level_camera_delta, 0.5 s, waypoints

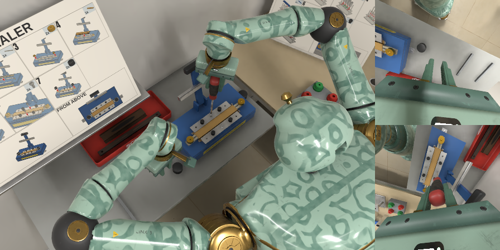R 86 852 614, 0 100 0, -96 0 28, 29. L -62 954 388, 0 100 0, -65 0 -76, 19. Base. Camera 1096, 1 87 49, 100 -1 0

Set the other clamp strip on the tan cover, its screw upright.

R500513501499499500472 L500500500 B500500500
